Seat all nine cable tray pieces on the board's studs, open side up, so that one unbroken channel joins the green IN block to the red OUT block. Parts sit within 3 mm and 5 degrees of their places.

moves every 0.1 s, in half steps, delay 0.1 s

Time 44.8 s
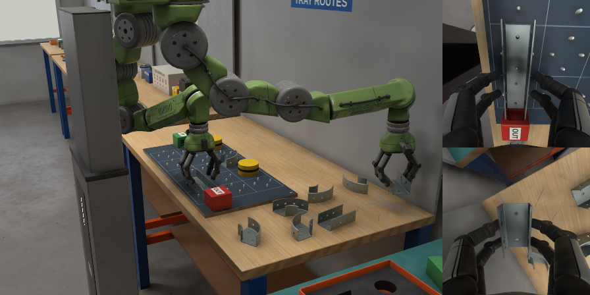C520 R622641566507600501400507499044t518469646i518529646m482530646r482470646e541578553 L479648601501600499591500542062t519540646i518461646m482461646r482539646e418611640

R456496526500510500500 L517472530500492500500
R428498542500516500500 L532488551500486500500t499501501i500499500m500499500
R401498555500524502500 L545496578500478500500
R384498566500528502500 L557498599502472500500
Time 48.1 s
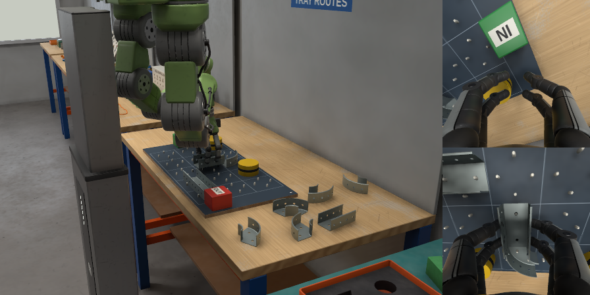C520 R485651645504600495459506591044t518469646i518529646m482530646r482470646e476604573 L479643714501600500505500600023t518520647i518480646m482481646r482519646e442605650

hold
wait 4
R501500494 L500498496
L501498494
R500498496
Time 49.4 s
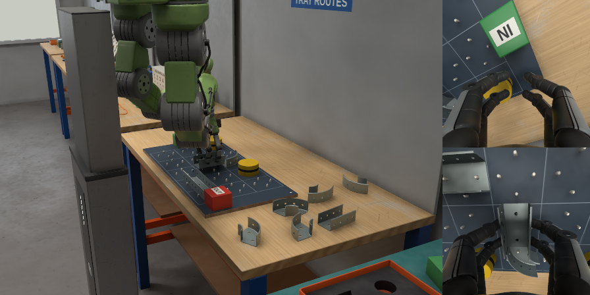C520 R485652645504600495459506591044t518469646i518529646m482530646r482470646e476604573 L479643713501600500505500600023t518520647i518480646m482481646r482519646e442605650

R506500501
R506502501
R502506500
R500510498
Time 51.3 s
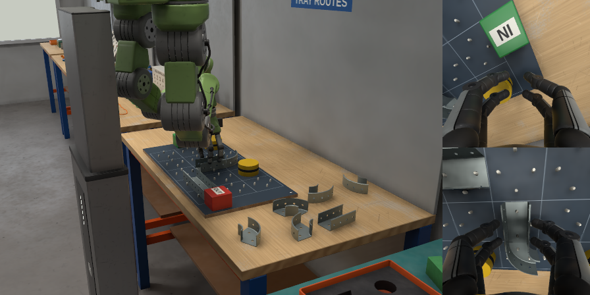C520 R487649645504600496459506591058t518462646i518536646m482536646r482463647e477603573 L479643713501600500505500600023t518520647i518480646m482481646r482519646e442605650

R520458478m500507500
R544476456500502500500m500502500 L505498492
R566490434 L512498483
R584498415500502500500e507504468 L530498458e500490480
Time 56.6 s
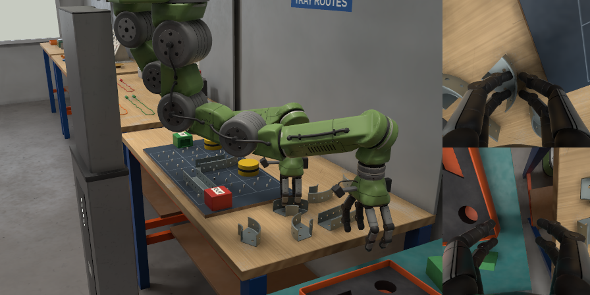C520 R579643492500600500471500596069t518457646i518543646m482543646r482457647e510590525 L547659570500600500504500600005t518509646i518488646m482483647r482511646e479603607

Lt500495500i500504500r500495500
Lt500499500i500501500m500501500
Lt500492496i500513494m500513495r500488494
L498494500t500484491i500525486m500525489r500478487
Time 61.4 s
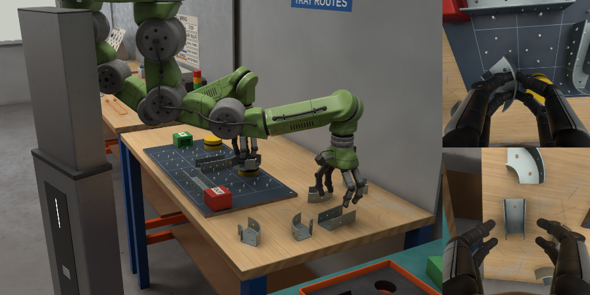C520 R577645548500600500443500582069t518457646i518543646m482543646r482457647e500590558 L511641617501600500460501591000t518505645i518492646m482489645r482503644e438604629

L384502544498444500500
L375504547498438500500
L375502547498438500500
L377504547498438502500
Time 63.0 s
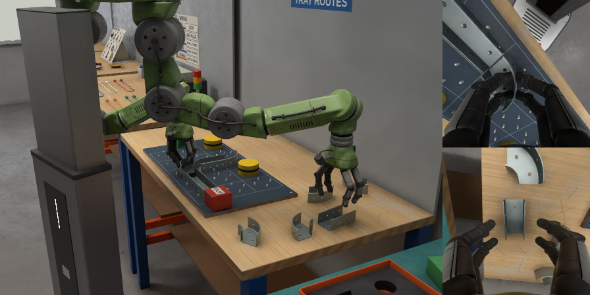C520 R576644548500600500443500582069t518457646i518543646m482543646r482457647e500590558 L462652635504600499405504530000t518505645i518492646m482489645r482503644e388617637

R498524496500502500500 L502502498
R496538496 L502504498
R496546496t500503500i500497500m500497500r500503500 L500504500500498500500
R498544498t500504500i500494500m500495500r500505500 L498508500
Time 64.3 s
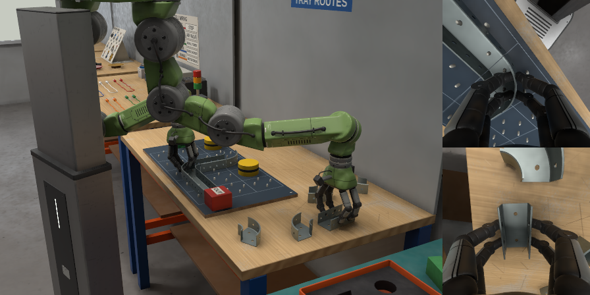C520 R576659547500600500444500583044t518470646i518529645m482530645r482470646e500596558 L463656635504600499405504530000t518505645i518492646m482489645r482503644e388618637

R498494500
R498486500
R498468500
R496450500
R496436500
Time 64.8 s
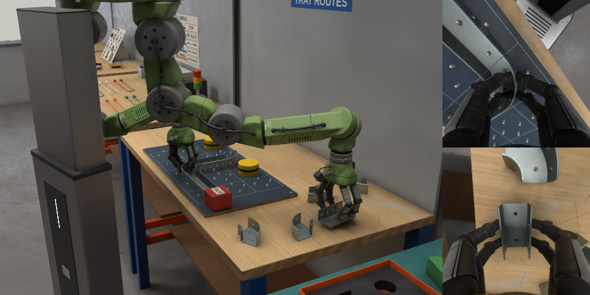C520 R577653547500600500444500583044t518470646i518529645m482530646r482470646e500594558 L463656635504600499405504530000t518505645i518492646m482489645r482503644e387618637

R498434500
R498444502
R498462500
R498480500
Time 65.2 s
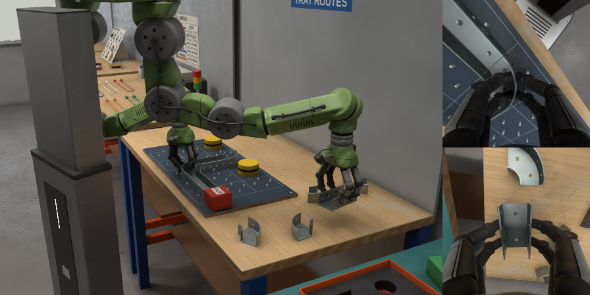C520 R576642547500600500444500583044t518470646i518529645m482530646r482470646e501590558 L463656635504600499405504530000t518505645i518492646m482489645r482503644e388618637

hold
hold
hold
R493496507 Lt500490495i500517492m500513495r500489495
R486496517500502500500 L496500500t500501500i500501500m500501500r500499500
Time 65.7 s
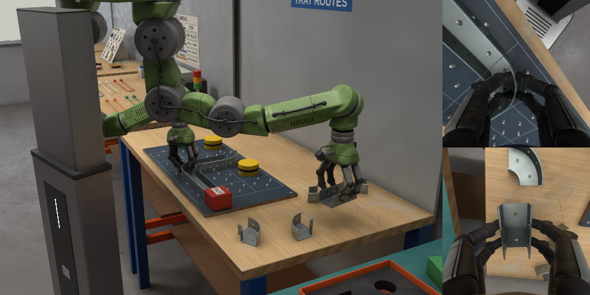C520 R576641547500600500444500583044t518470646i518529645m482530646r482470646e501589558 L463656635504600499405504530000t518505645i518492646m482489645r482503644e388618637

R470496542 L496498500i500499500m500499500r500501500
R454496566500502500500 L496496500i500501500m500500499r500500499
R436498591500504500500 L496492502t500500499i500500499m500500499r500500499
R424498608500504500500 L498484502t500501499i500500499m500499499r500500499
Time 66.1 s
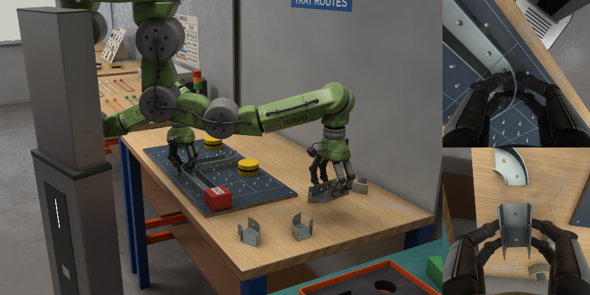C520 R570641558500600500445500584044t518470646i518529645m482530646r482470646e491592563 L463656635503600499405504530001t518507646i518489647m482487645r482505645e388618637

R420498615500504500500 L498462500t500509500i500493499m500492500r500510500
R419498617502504502500 L498440502t500518501i500485500m500484501r500519501
R419500617502504502500 L499424514t500514501r500518502
R419500617502504502500 L499422534i500493501m500493502r500510502
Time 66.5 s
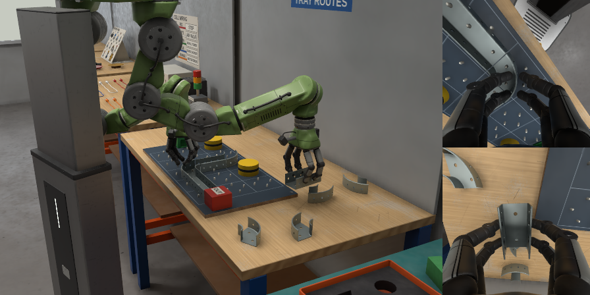C520 R553641582501600500448501585043t518470646i518529645m482530645r482470646e477596569 L463646636504600499405504530022t518519646i518481646m482477645r482516645e390612637

R419498617502506502500 L496436568m500500501
R417498619 L495456600m500504500
R417500617502504502500 L493476624502500500500i500501500m500504500
R416500615502504502500e481500514 L490490636
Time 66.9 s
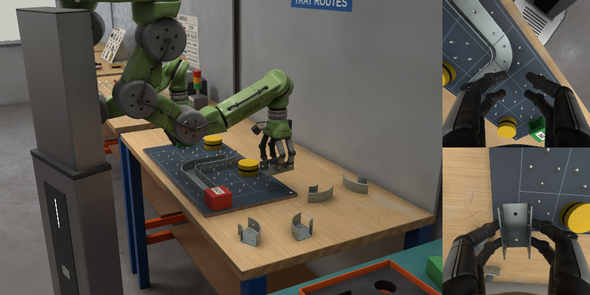C520 R536640607500600499451501587043t518470646i518529645m482530645r482470646e470599572 L462635652503600498405504530030t518523646i518476647m482475646r482523647e392602637

R410500611502504500500e483500515 L490496642
R404498606502504500500 L486498641502500502500
R399498601504506502500 L474500638
R397498599504506502500 L460496635504500500500
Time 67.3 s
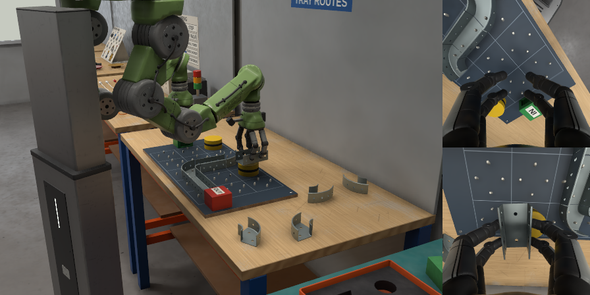C520 R517641630501600499454501589043t518470646i518529645m482530645r482470646e467600576 L459634682502600497405502530030t518523646i518477647m482477647r482523647e400598643

R395498599 L437496625
R395498597502504502500 L416498611506500501500
R395498595502504502500 L397498595
R400500592502504500500 L388498585504500502500
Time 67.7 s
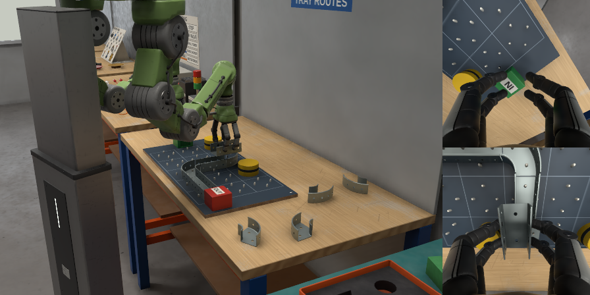C520 R495641651500600500457500590043t518470646i518529645m482530645r482470646e466601585 L444634707502600499405502530030t518523646i518477647m482477647r482523647e400597650

R411512580502504500500 L383498580
R430526564502504502500 L385498574
R456538540 L398496563504500502500
R478542518 L417496549504500504500
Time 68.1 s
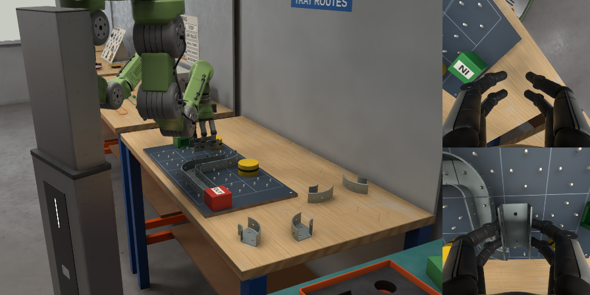C520 R478645667501600499459501591043t518470646i518529645m482530645r482470646e463603595 L420634724502600499405502530030t518523646i518477647m482477647r482523647e396595655

R494534503 L447496529
R500520498 L473496514
hold
R500500498502500500500 L498498500
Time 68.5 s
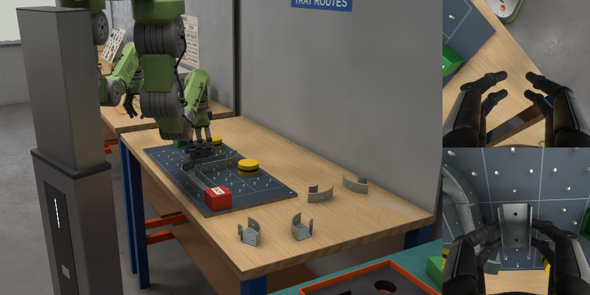C520 R476651668500600500459500591043t518470646i518529645m482530645r482470646e463606594 L410634730500600500405500530030t518523646i518477647m482477647r482523647e395594658

hold
hold
hold
hold
R500498496 L501498494
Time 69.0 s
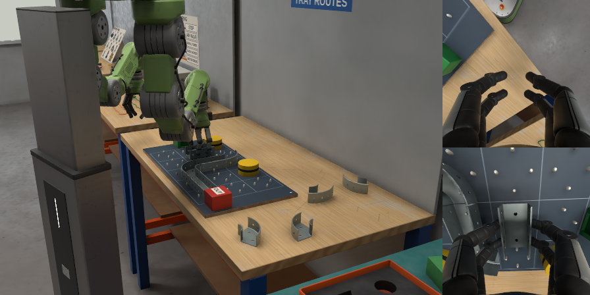C520 R476651668500600500459500591043t518470646i518529645m482530645r482470646e463606594 L410634730500600500405500530030t518523646i518477647m482477647r482523647e395594658

R503498494 L503498494
hold
R500500496
hold
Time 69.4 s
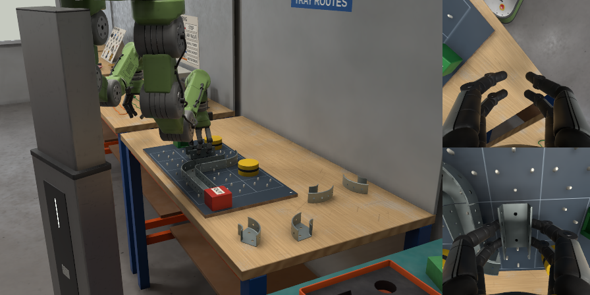C520 R476651668500600500459500591043t518470646i518529645m482530645r482470646e463606594 L410634730500600500405500530030t518523646i518477647m482477647r482523647e395594657

hold
R498498498
R498500498
R498502498
R498504496
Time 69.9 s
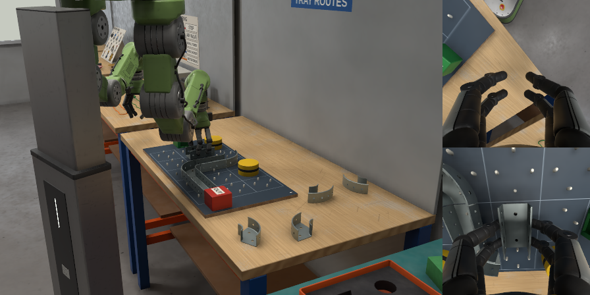C520 R476652668500600500459500591043t518470646i518529645m482530645r482470646e463606594 L410634730500600500405500530030t518523646i518477647m482477647r482523647e395594657

R498508498 L500498496
R498512498
R498512498
R500510498
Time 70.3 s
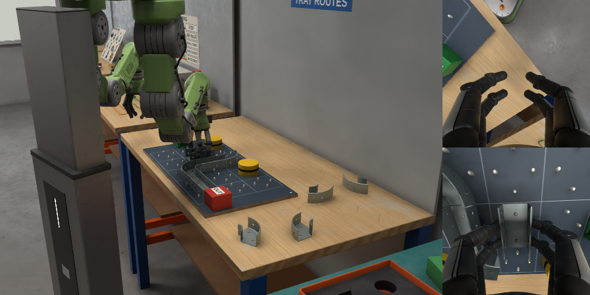C520 R476654668500600500459500591043t518470646i518529645m482530645r482470646e463607593 L410634730500600500405500530030t518523646i518477647m482477647r482523647e395594657

R500508496
R500504496
hold
hold
Rt500511497i500484496m500484496r500516496
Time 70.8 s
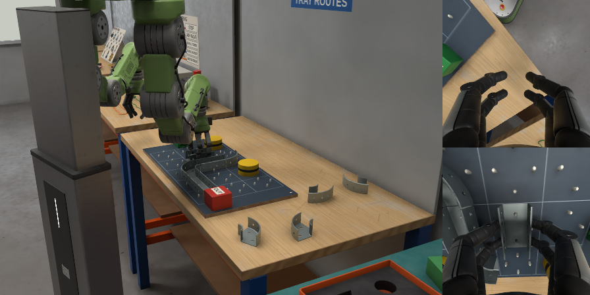C520 R476656668500600500459500591046t518468646i518531646m482531646r482469646e463608593 L410634730500600500405500530030t518523646i518477647m482477647r482523647e395594657

Rt500499500i500499500m500499500r500501500
R500498498i500501500m500501500r500499500
R500494498t500499500i500501500m500501500r500499500
R500490498t500498500i500501500m500501500r500498500
R500482496t500498500i500502500m500502500r500498500
R500464496t500491500i500510500m500509500r500491500
R502450496t500491501i500511501m500511501r500490501
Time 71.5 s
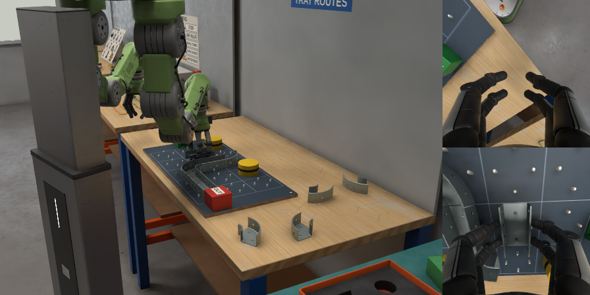C520 R476653668500600500459500591051t518466646i518533646m482533646r482466646e463606593 L410634730500600500405500530030t518523646i518477647m482477647r482523647e395594657

R511450487500498500500i500508501m500508501
R526458474
R552476452i500501500m500501500
R574490432500498500500
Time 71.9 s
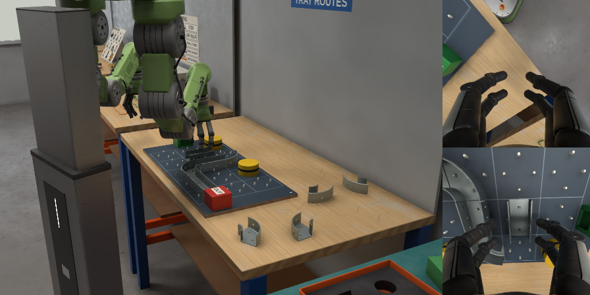C520 R480643665500600501458499591068t518458647i518542647m482542647r482457647e464603591 L410634730500600500405500530030t518523646i518477647m482477647r482523647e395594657

R592498418
R602500409498496500500t500503500i500497500m500497500r500503500
R605500407t500508500i500491500m500492500r500508500
R605500405498498498500t500512500i500488500m500488500r500512500
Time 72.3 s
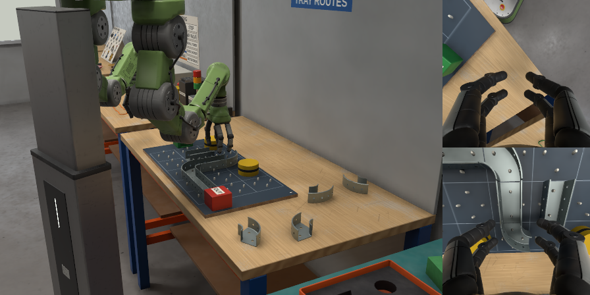C520 R500643647499600501456498590066t518459647i518541647m482542647r482458647e467603580 L410634729500600500405500530030t518523646i518477647m482477647r482523647e395594657

R605502405498498498500t500512500i500488500m500488500r500512500
R605502407498496498500t500512500i500488500m500488500r500512500
R607500407498496498500t500511500i500488500m500488500r500512500
R607500405t500506498i500491498m500491498r500509498
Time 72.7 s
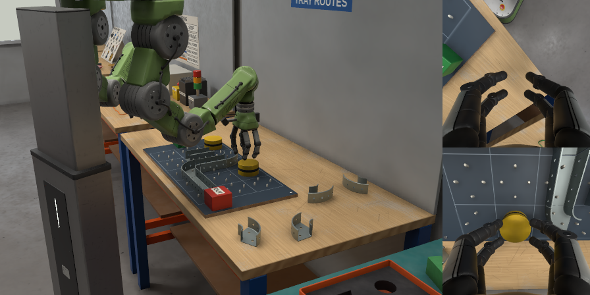C520 R522643628499600501454498589037t518474647i518527647m482528647r482472647e471602575 L410634729500600500405500530030t518523646i518477647m482477647r482523647e395594657

R607500405498498498500t500502500i500499500m500498500r500502500e537482495 Le500502500
R607500405498496498500t500502499i500498499m500498499r500502499
R605502405t500510497i500487496m500487496r500513496
R605504405498498498500t500501500i500499500m500499500r500501500
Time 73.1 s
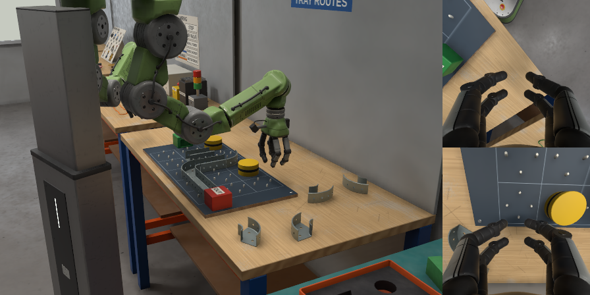C520 R545643608499600501453498588026t518479646i518521646m482522646r482478646e480599574 L410634729500600500405500530030t518523646i518477647m482477647r482523647e395594657

R607504407498496498500t500503500i500495499m500494499r500506499
R602504409t500496502i500505502m500505502r500495502
R589502420498498496500
R572500436498498496500
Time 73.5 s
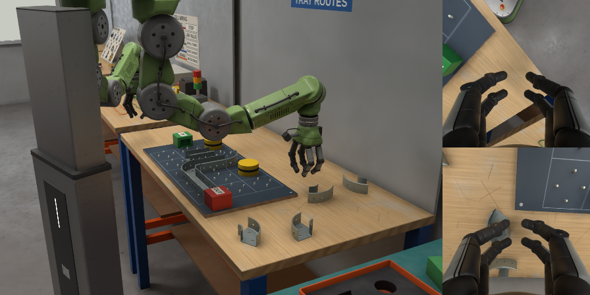C520 R567644589498600501451498587019t518482646i518517645m482517645r482483645e495595572 L411634729500600500405500530030t518523646i518477647m482477647r482523647e395594657

R544500460i500502501m500502501r500498501
R522498478
hold
hold
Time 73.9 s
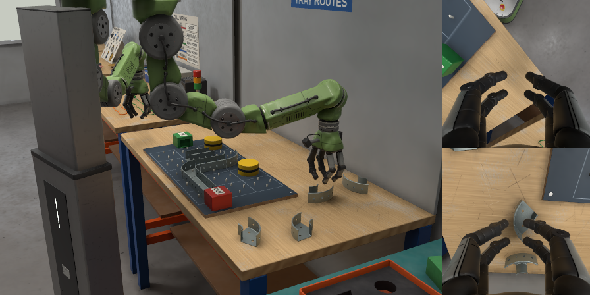C520 R576644581499600500450499587023t518480646i518520646m482520647r482480647e500594570 L411634729500600500405500530030t518523646i518477647m482477647r482523647e395594657

hold
hold
hold
R498500502
hold
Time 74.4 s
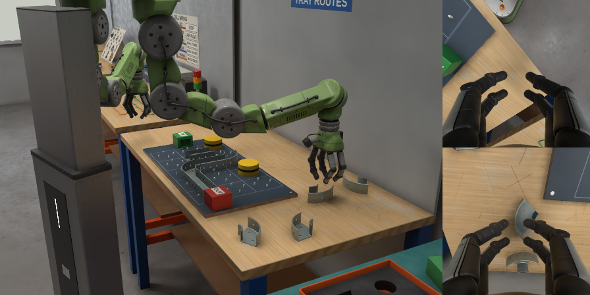C520 R576644581500600500450500587023t518480646i518520646m482520647r482480647e500594570 L411634729500600500405500530030t518523646i518477647m482477647r482523647e395594657

hold
hold
R498510498e504516500
R498524498e502522500
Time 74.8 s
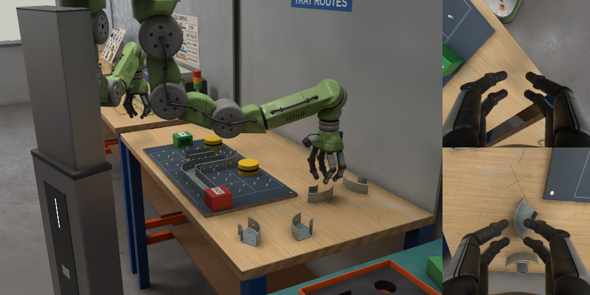C520 R575645582500600500450500587023t518480646i518520646m482520647r482480647e500595570 L410634729500600500405500530030t518523646i518477647m482477647r482523647e395595657

R496540498e498518500
R498546500t500502500i500497500m500497500r500503500
R496546500t500503499i500495498m500495498r500505498
R498536500t500509497i500487495m500486495r500514495
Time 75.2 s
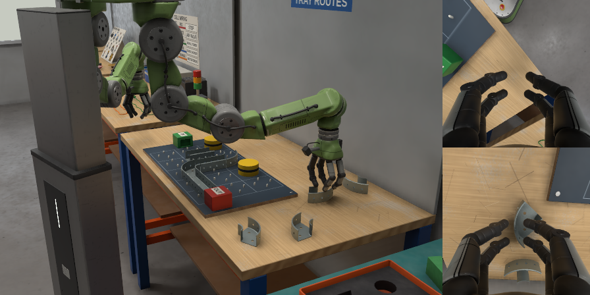C520 R575654582500600500450500587021t518481646i518519646m482519647r482481647e499599570 L410634729500600500405500530030t518523646i518477647m482477647r482523647e395595658

R498524498t500504500i500497500m500496500r500504500
R498512498i500499502m500499502r500501502
R498504498t500501502i500501503m500501503r500499503
R498502500t500503501i500498501m500497501r500503501
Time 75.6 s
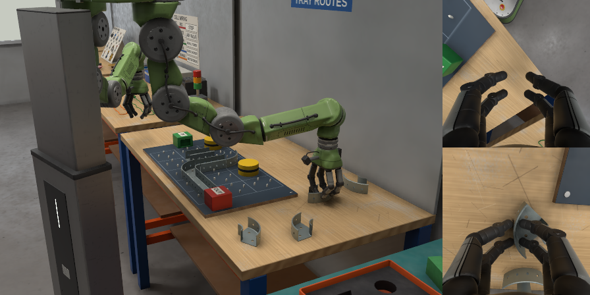C520 R575658582500600500450500587011t518486646i518514646m482513646r482487646e499600570 L410634729500600500405500530030t518523646i518477647m482477647r482523647e395595658

R498502500t500504500i500496500m500495500r500505500
Rt500505500i500495500m500495500r500506500
Rt500505500i500495500m500495500r500505500
Rt500505500i500495500m500495500r500505500
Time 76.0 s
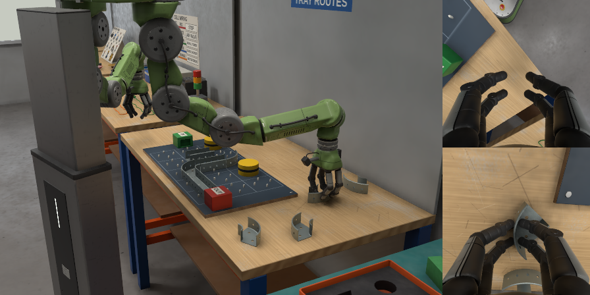C520 R575659582500600500450500587003t518491647i518510647m482509647r482491647e499600570 L410634729500600500405500530030t518523646i518477647m482477647r482523647e395595658

Rt500501499i500498499m500497498r500503498
Rt500509495i500486493m500485492r500515492
R498496500t500517490i500475485m500474484r500526484
R498486500t500522488i500469481m500469481r500532480
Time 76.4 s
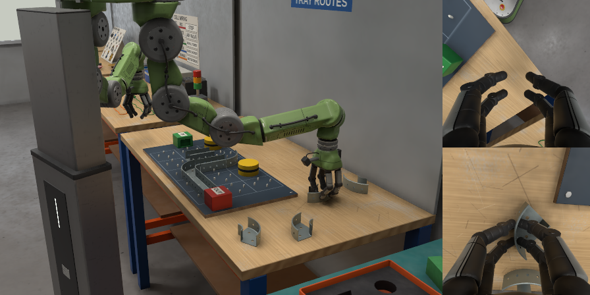C520 R575659582500600500450500587000t518493646i518507646m482507646r482493646e499600570 L411634729500600500405500530030t518523646i518477647m482477647r482523647e395595658

R498468498t500520488i500471482r500531481
R498450498
R498436500i500471482
R498432500t500519489
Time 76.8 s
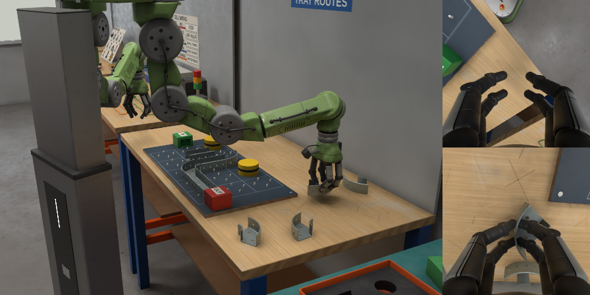C520 R575649582500600500450500587000t519494645i518507646m482507646r482494646e499598570 L410634729500600500405500530030t518523646i518477647m482477647r482523647e395595658

R500444500
R500462500
R498480498
hold
